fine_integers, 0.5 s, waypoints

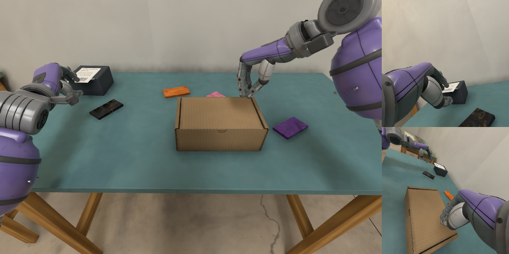R 582 -139 146, 2 9 -100, 67 73 8, 0, tips 15 42 123, 21 52 125, 4 49 125, -12 51 122. L 668 335 116, 72 -3 -69, -64 -40 -65, 26, tips 15 -27 125, 21 -67 125, 4 -68 125, -13 -68 121. Base. Head 0 42. Camera 190 0 384, 74 0 -67, 0 -100 0
58229,-13871,14559,-11300,-29120,-1421,0,1511,4202,12348,2125,5249,12530,368,4927,12505,-1226,5098,12186,66816,33533,11560,-21333,14258,-9386,2571,1541,-2671,12451,2122,-6700,12543,437,-6784,12529,-1289,-6795,12116,0,0,0,-3,7333

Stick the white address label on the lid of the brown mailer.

58220,-13827,14544,-11297,-29114,-1414,0,1500,4539,12255,2089,5025,12431,374,4872,12485,-1227,5091,12187,71682,39508,12486,-15584,16187,-9307,2575,1552,-2649,12454,2117,-6653,12561,440,-6788,12526,-1286,-6711,12150,-2,1,1,-8,7331
